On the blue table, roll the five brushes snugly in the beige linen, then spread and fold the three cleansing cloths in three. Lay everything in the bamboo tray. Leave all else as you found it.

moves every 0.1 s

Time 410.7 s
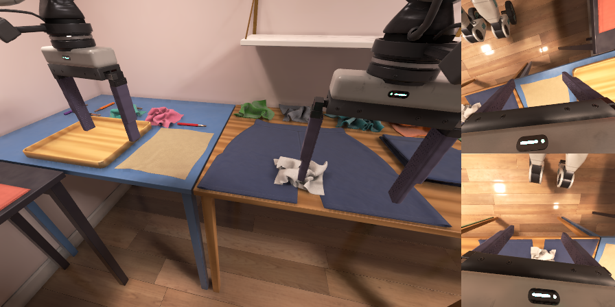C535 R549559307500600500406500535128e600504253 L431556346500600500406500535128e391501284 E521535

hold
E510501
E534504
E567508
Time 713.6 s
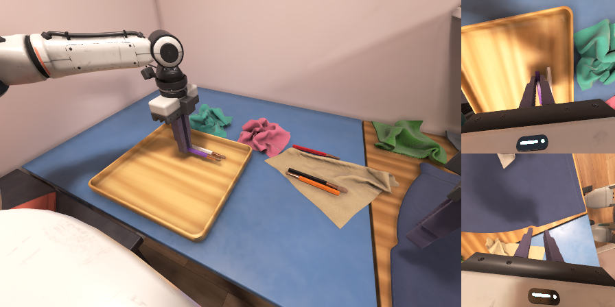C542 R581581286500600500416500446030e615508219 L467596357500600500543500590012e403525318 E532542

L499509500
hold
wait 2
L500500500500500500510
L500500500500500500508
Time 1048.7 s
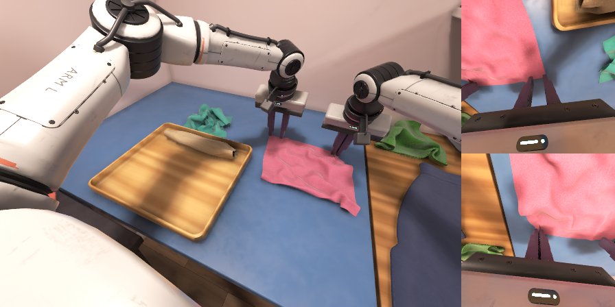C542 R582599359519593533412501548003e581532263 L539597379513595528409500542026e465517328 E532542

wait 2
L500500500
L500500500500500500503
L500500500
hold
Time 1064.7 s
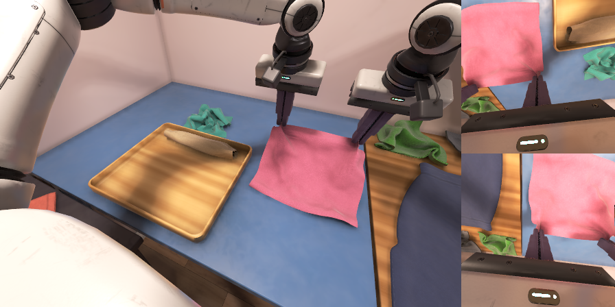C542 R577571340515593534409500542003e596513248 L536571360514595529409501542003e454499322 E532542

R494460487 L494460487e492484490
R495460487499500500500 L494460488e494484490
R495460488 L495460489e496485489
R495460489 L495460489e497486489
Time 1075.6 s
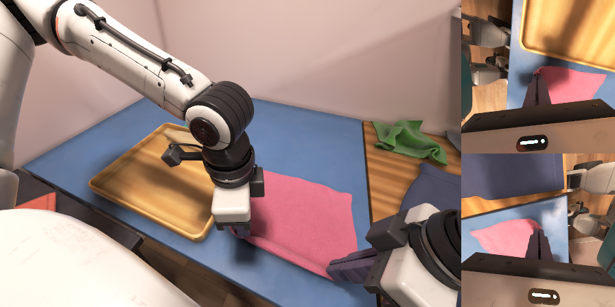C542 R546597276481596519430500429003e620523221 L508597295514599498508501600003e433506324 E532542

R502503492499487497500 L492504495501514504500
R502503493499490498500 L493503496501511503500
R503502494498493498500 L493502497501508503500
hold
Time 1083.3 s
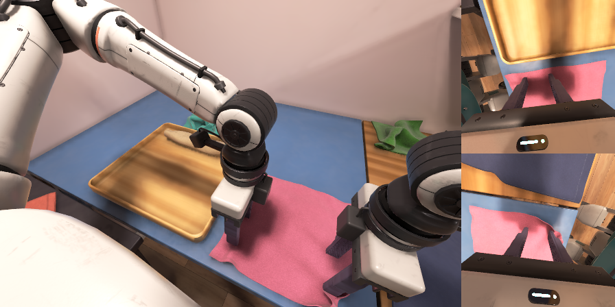C542 R547600278495600502458499409054e612521235 L505601299499600500542501591056e440508326 E532542

R497500496 L497501494
R497500495500500500510 L497501495500500500510e500496498
R498500495 L497501494
R498500495499500500510 L497501494499500500510
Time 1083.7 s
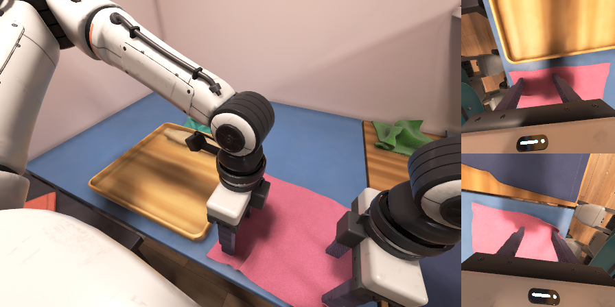C542 R546600276495600502458500409073e612520235 L504600296500600500543500591077e440507326 E532542

R497500495 L497500494
R497501495500500500510 L497501495499499500511
R498500495 L498501494
R499500496 L498501495
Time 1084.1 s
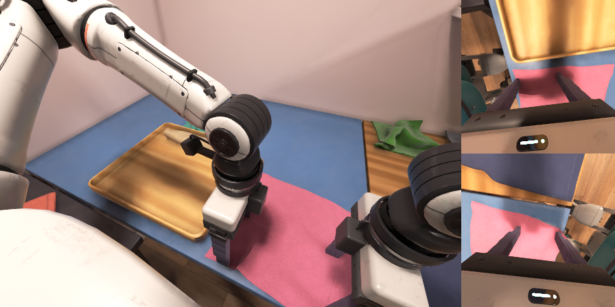C542 R545600274495600501458499409093e612520235 L503600294500600499542501591098e440506325 E532542

R499500497 L498501496
R499500498
R499500499 L499501498
R499500500500500500503
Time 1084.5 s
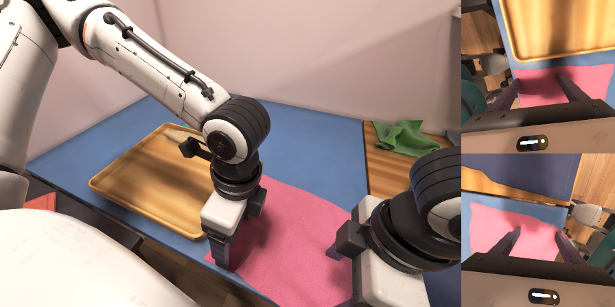C542 R545600273495600501458499409093e612520234 L503600293500600499542501591098e440506325 E532542

hold
R500500500
hold
R500500500500500500497
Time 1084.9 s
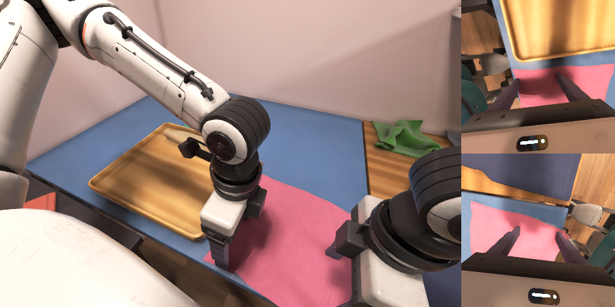C542 R544600273495600501458499409096e612520235 L503600293500600499542501591098e440506325 E532542

hold
hold
hold
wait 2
R501498500 L500498501
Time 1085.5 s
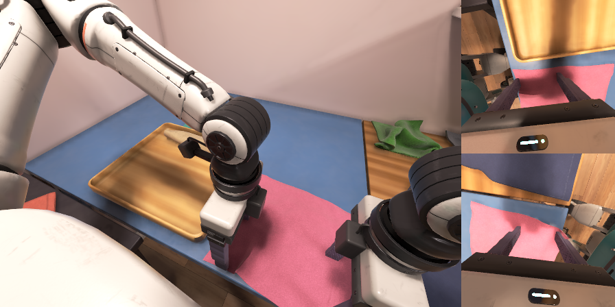C542 R544600273495600501458499409093e612520235 L503600293500600499542501591098e440506325 E532542

R501495501 L501495502
R503491504501501500500 L502491504500500500500
R505488507501501500493 L504488508501500500493
R509487512500502500500 L507487515501500499500
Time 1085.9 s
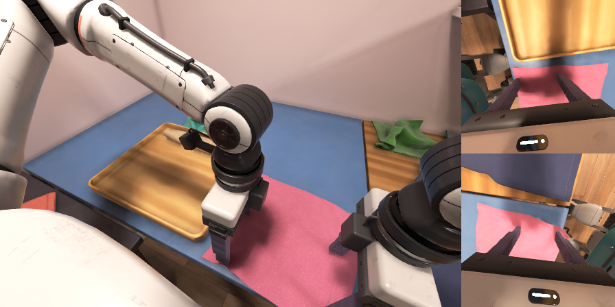C542 R546597274495600502458500409093e612519233 L504597295500600499542500591098e439505325 E532542

R513488516500503500500 L510487521
R515489519501504501493e502495495 L512488526499500499500e496500500
R516489521501504501500 L513489528499500498493e498500499
R517491522500503500493 L513492529500500498493
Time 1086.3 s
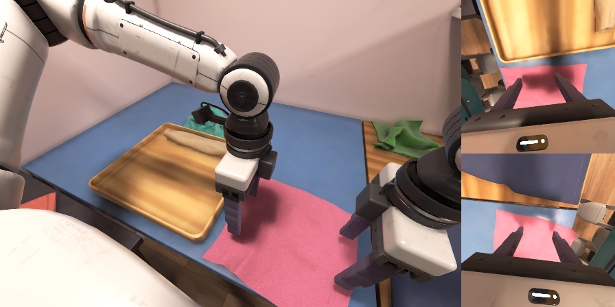C542 R552592282494600503453500412079e613517232 L509591306502600498542501591088e437506325 E532542

R518494521500503500500 L513495529500500499493
R518498521501503500493 L514498530500500500493
R518502522501503500500 L515501530501500500493
R518505522500503500493 L515504529501500499493
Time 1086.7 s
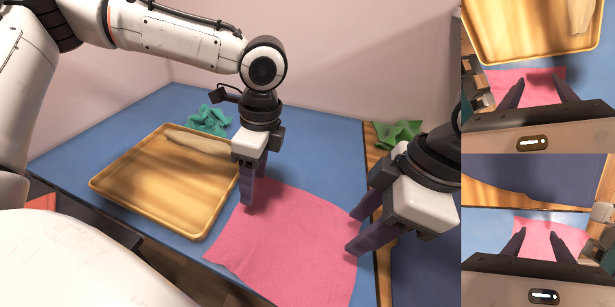C542 R560590292494600504449500414065e613519233 L515590319502600498542501591074e439508326 E532542

R518507521 L514506528501500499493e511505503
R516508518500502500493 L511508525501500500493e511503502
R513509516 L510510521500500500493
R509510513501501499493 L508511515500500500493
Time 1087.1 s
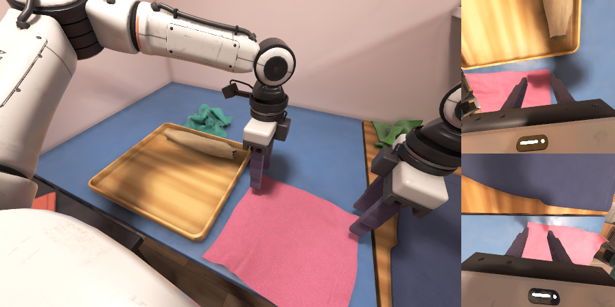C542 R567593300494600503446499416051e612522235 L520594330503600498542501591060e445511328 E532542

R505511509e498502504 L505511510501500499493
R503509505501500500493 L503508507501500499493
R502506504 L501506504501500500493
R501504502500500500493 L501503502500500500493
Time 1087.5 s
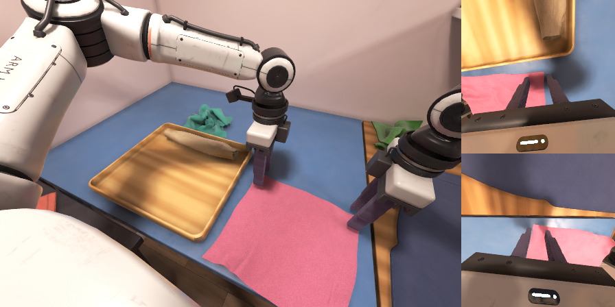C542 R569598303494600504446500416037e612524237 L521598333503600498542500591046e446513329 E532542

L500501500500500500493
R500499500500500500493 L500500500500500500493
L500500500500500500493
R500500500 L500499500500500500493
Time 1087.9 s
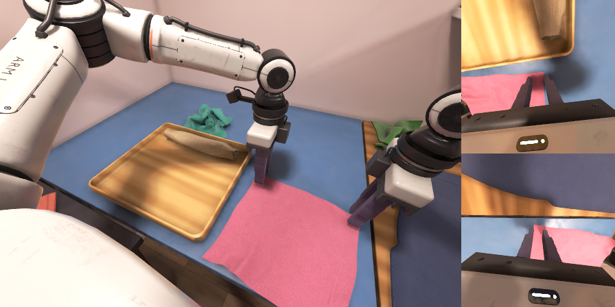C542 R569598304494600504446500416023e611524237 L522598333503600498542500591032e447514329 E532542

L500500500500500500493
L500500500500500500494
hold
R500501499 L500501500
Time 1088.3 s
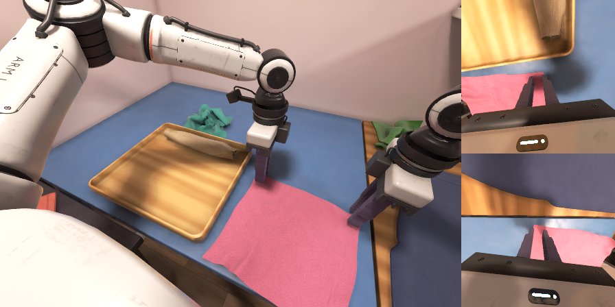C542 R569598304494600504446500416023e611524237 L521598333503600498542500591022e447514329 E532542

R500502499 L500502500
R500503499 L499503500
R499503499 L499503500
R499503499 L500503500
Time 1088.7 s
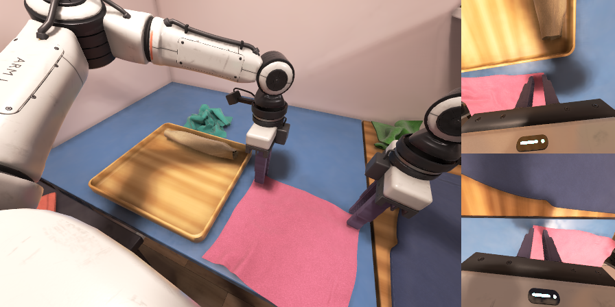C542 R569599303494600504446500416023e612524237 L521599333503600498542500591022e446514329 E532542

R500503499 L500503499
R500503500 L500503500
R500503500 L500503500
R500502500 L500503500
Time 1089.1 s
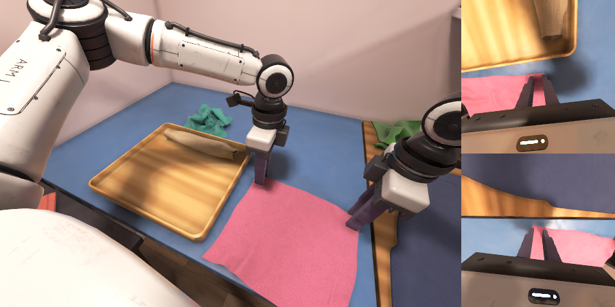C542 R568600303494600504446500416023e612525237 L521600333503600498542501591022e447515329 E532542

R500501500
R500501500 L499501500
hold
hold
R500501500499500500495 L500502500500500500495
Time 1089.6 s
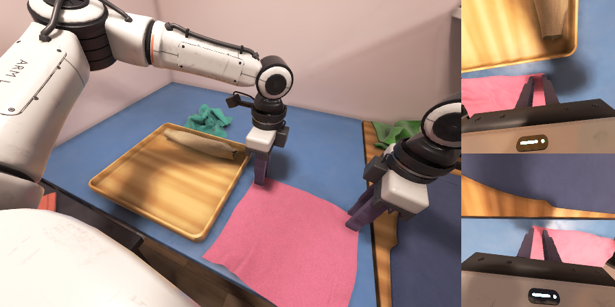C542 R568601303494600504446500416023e612525237 L521601333503600498542500591022e447515329 E532542

hold
hold
R500501500500500500495
hold
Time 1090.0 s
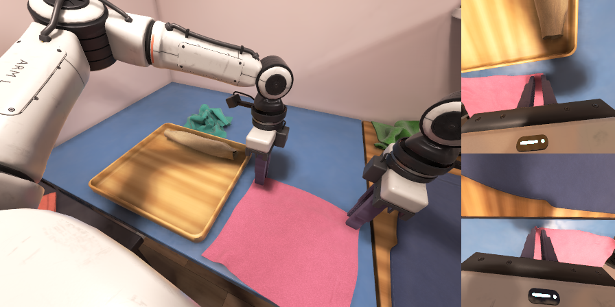C542 R568601303494600503446499416014e612525237 L521601333503600498542500591017e447515329 E532542

R500501500500500500496 L500501500500500500495
hold
R500501500500500500497 L500502500500500500497
hold
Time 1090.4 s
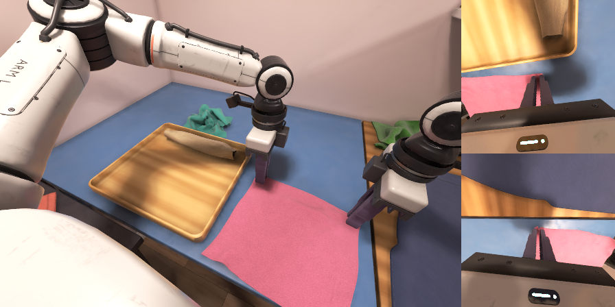C542 R568601303494600503446499416009e612525237 L521601333503600499542500591009e447515329 E532542

L500501500500500500497
hold
R500501500500500500497 L500502501500500500497
hold
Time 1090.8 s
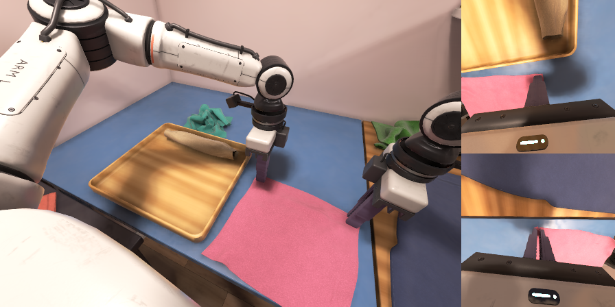C542 R568600303494600503446500416007e612525237 L521601333503600499542500591000e447515329 E532542

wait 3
L500501500
L500499500
L499498500
L499496499500500500510
L500496499500500500509
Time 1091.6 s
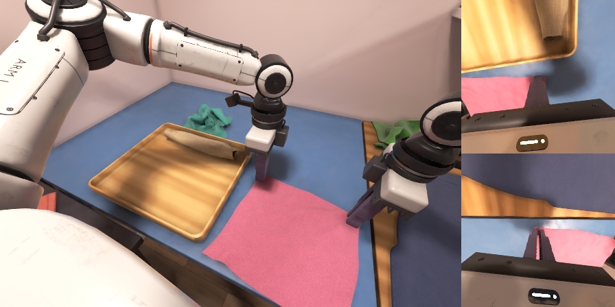C542 R568600303494600503446500416007e612525237 L521600333503600499542500591000e446515329 E532542

L500497498500500500520
L499498498
L499499498500500500523
L499499498
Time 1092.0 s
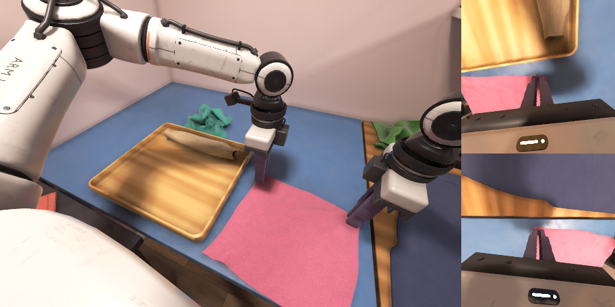C542 R568600303494600503446500416007e612525237 L521599332503600499542500591011e446514329 E532542

L499500498
L500501498
L500502499
L500503500
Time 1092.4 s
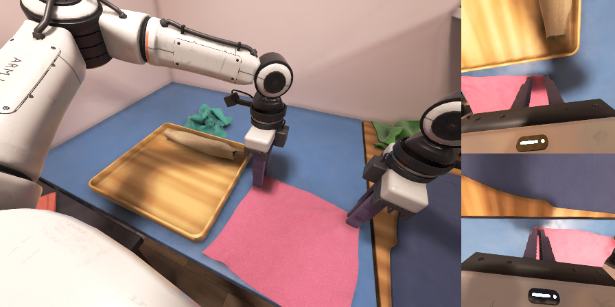C542 R568600303494600503446500416007e612525237 L520599331503600499542500591033e445514329 E532542

L500504500
L500504500
L500504499
hold
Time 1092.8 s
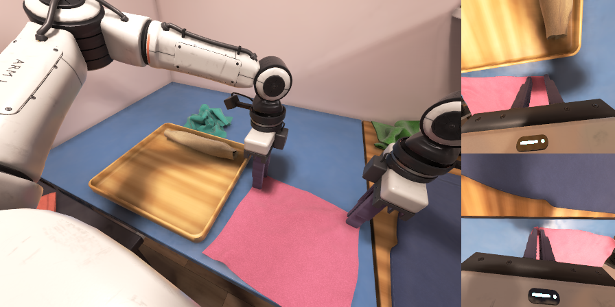C542 R568600303494600503446500416007e612525237 L520601331503600499542500591033e446515329 E532542

L500502500
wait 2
R500502500500500500497 L500502500500500500493
hold
R501502500500500500504
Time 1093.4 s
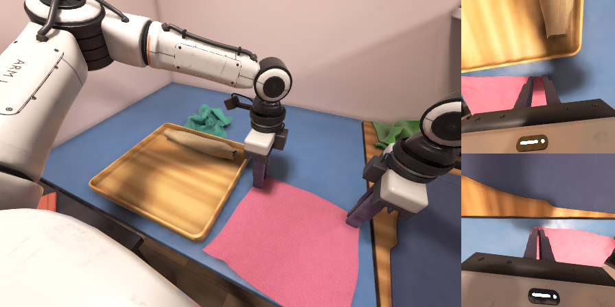C542 R568600303494600504446500416006e612525237 L520601331503600499542500591026e446515329 E532542

L500502500500500500493
R500502500500500500504
L500502500500500500493
hold
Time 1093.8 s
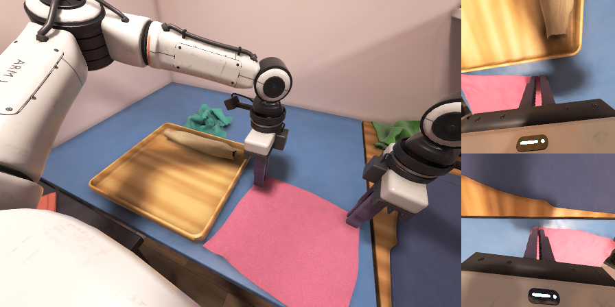C542 R568600303494600504446500416006e612525237 L520601331503600499542500591012e446515329 E532542

L499502500500500500496
hold
L500502501500500500497
hold
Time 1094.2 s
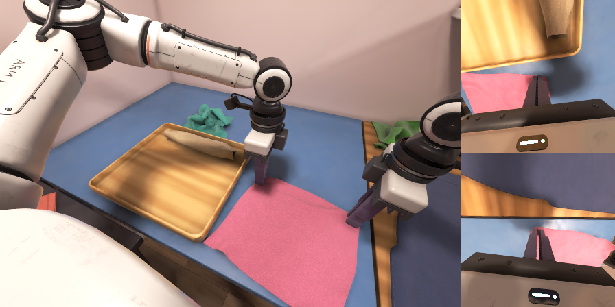C542 R568600303494600504446500416007e612525237 L520601331503600499542500591002e446515329 E532542

hold
hold
L499502500500500500497
hold
hold
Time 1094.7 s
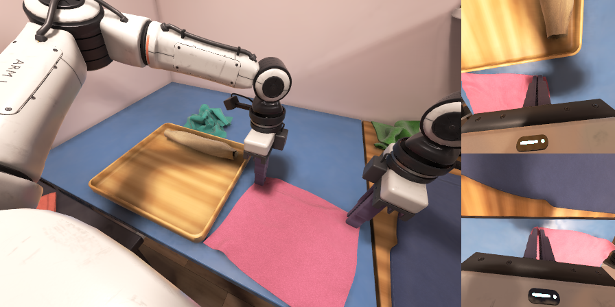C542 R568600303494600504446500416007e612525237 L520601331503600499542500591002e445515329 E532542

R501501502 L500501501499500500504
R502499504 L500499503e502497499
R502498507500499500500 L501497505
R504498509500498500500 L503496506
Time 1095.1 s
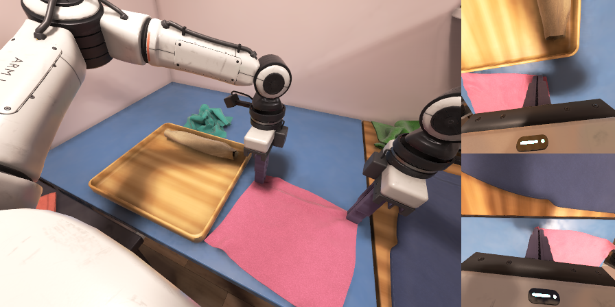C542 R569600305494600503447500415002e611525238 L521600332503600498542500591002e446514329 E532542

R505498513500497500504 L504497508
R506498515501497500500 L505498510
R507499517501497500500 L506499511
R508499518501497500500 L506500512
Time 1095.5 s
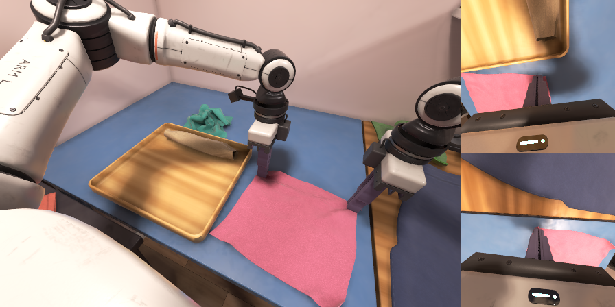C542 R572599312493600503451500413002e609526241 L523599337503600498542501591002e448515329 E532542

R508500518501497501500 L505500512
R508500517501497500500e492500509 L505500512
R508500516501497500500 L506500511501500500500
R507499515501497500500 L505500510
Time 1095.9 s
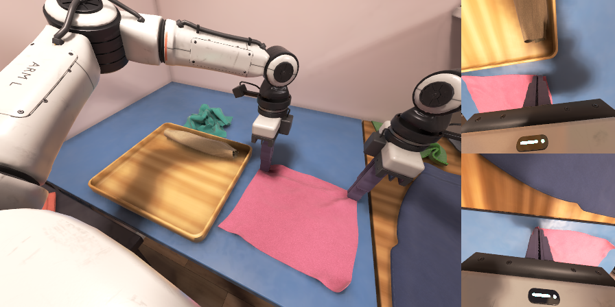C542 R575599319492600504455500411002e605527245 L525599342503600498542500591002e451516330 E532542

R505500511500498500500 L504500509
R503500508500499500500 L503500506
R502500504 L501500503
hold
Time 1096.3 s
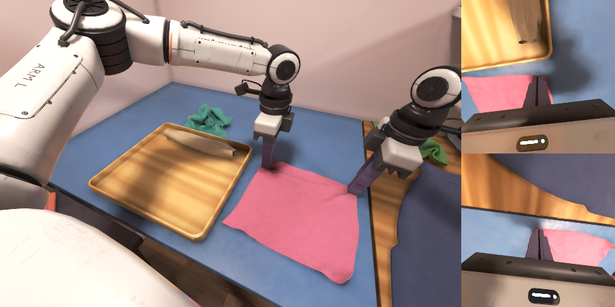C542 R577599322492600504456500410002e603528247 L526599344503600498542500591002e452517330 E532542

hold
hold
R499496499 L500496499
R498491498 L499492498
R497484496500501500500 L498487496e498490497
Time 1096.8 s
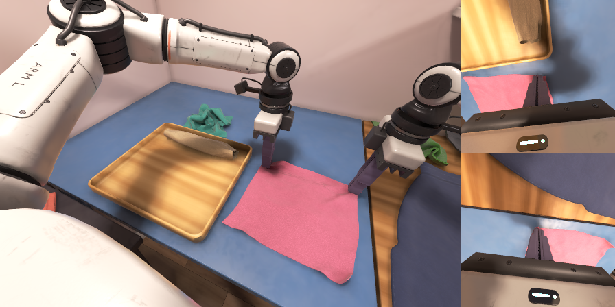C542 R576597321492600504456500410002e603527247 L526597344503600499542500591002e451516329 E532542

R497479494 L498483495500501500500
R496476492 L497480493
R494476490 L496479491
R493476488e502484492 L494479490
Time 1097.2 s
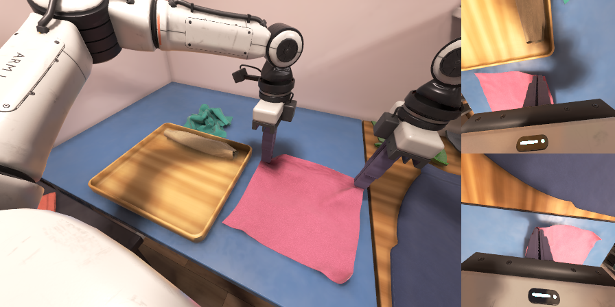C542 R574587318492600504456500410002e605522244 L525588341503600499543499590002e449511328 E532542

R493477487500501500500 L494480489
R492478485 L493481487499501501500
R491480483 L492483486
R490482482 L491484484500500500500
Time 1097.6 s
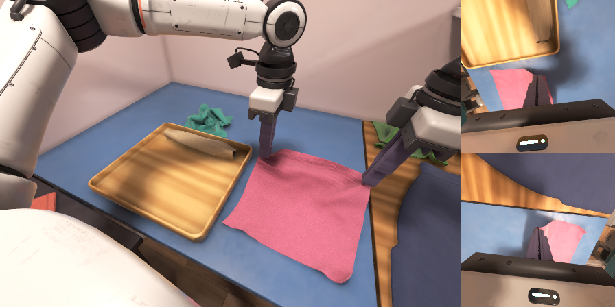C542 R571577312493600505455501411002e606516240 L521580335503600498544500590002e445508326 E532542

R489484481 L491486483e489489495
R488485480 L490488482e490489494
R488487479 L490489482
R488490477 L489491481
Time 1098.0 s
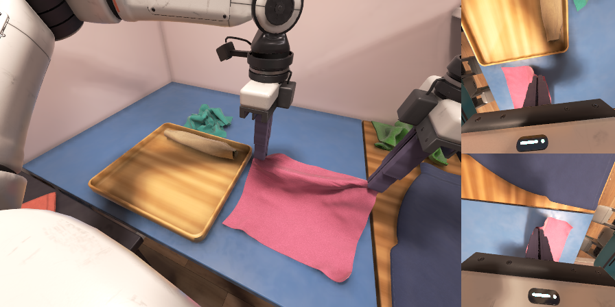C542 R566570303493600505455501411002e608512235 L517574327504600499544499590002e440503324 E532542

R488493476 L489494480
R487495476e504493489 L489496479
R486498476e503493490 L488498479
R487501476e504496491 L488500479
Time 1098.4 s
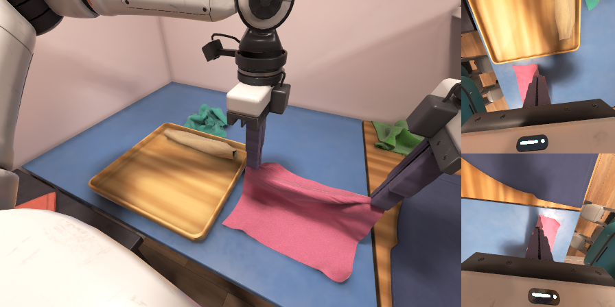C542 R560568292493600505455501411002e611509230 L512572318503600499544499590002e435502322 E532542

R487503476e504498491 L489503479
R487506477e504499492 L489505480
R487508477e504500493 L489507480
R488510478e504501494 L490509481
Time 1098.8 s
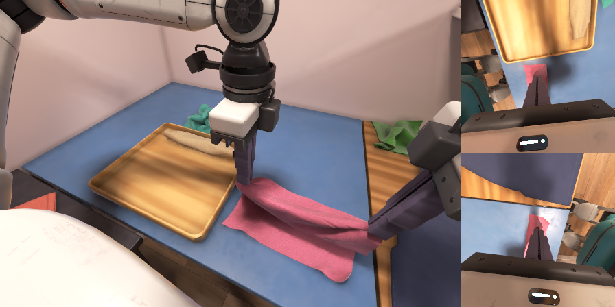C542 R554570281493600505455501411002e613509226 L507574309503600499544499590002e431502321 E532542

R489513479e503502495 L490512482
R489516481 L490514483
R490518482 L491515484
R491518483 L492515486
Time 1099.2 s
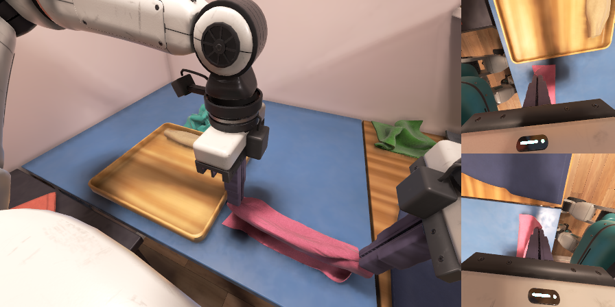C542 R549577273493600505455501411002e614510224 L503580301503600499544500590002e429503321 E532542

R492517485 L493514488
R494513489 L495511490
R496508493 L497508493e500499500
R498504497 L498504497e500498499
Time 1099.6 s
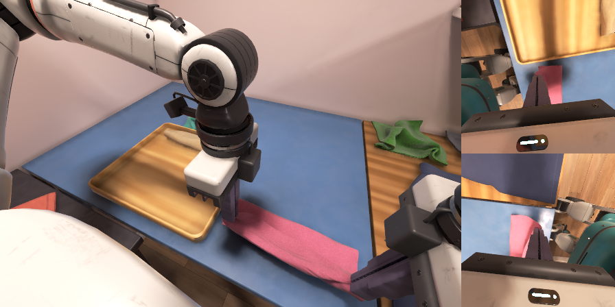C542 R547583267492600504455501411002e615512224 L501585297503600499544500590002e429504322 E532542

hold
R500500499
hold
R500500500
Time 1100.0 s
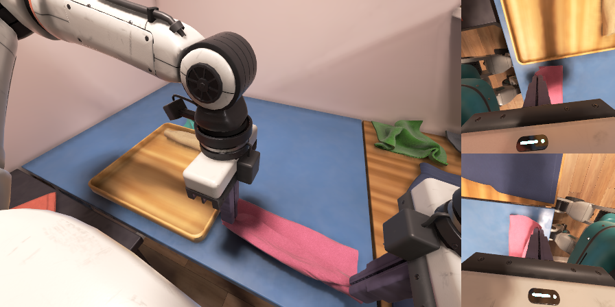C542 R546583267492600504455500411002e615512224 L500586297503600499544500590002e429503322 E532542

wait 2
R500502501 L500502500
R501505502 L500505500
R502509503 L500509500
R503512504 L501510501
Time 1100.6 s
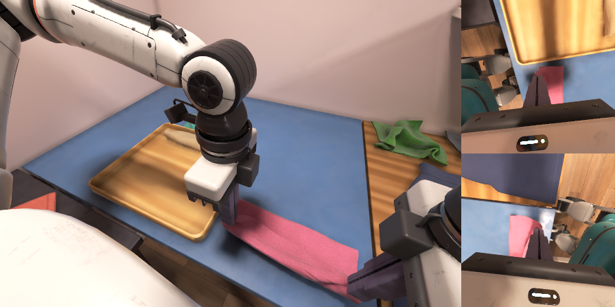C542 R547586268492600504455500411002e615513225 L500588297503600499544500590002e429504322 E532542

R504513506 L501511502
R505512508 L502511503
R506512510 L502510504
R506511511e500502502 L503509505
